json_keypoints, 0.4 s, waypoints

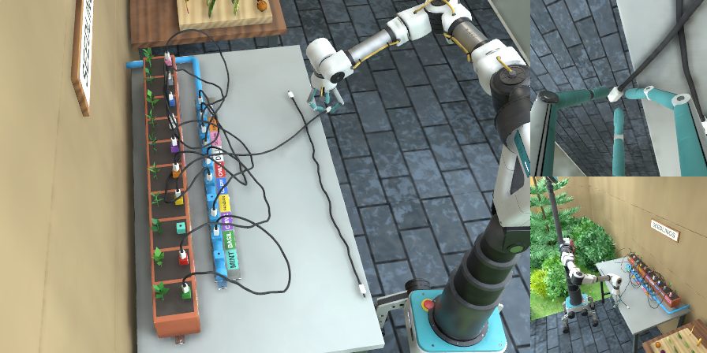R 429 -599 803, -14 -20 -97, 79 -62 1, 29, tips 0 -22 199, 14 10 199, -19 11 200. Base. Camera 652 889 2294, -1 -62 -78, -100 1 0
{"arm": {"points": [446.0, -575.2, 919.5, 409.7, -584.1, 802.9, 448.1, -614.1, 803.5], "thumb": [0.0, -22.3, 199.0], "index": [14.3, 10.3, 198.6], "middle": [-19.3, 11.4, 199.7]}, "base": [0.0, 0.0, 0.000]}

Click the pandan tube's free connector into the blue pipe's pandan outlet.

{"arm": {"points": [451.1, -571.9, 911.9, 402.6, -572.2, 795.8, 462.3, -618.8, 795.7], "thumb": [0.0, -22.1, 199.0], "index": [52.0, 27.4, 203.1], "middle": [-19.2, 11.3, 199.7]}, "base": [0.0, 0.1, 0.000]}
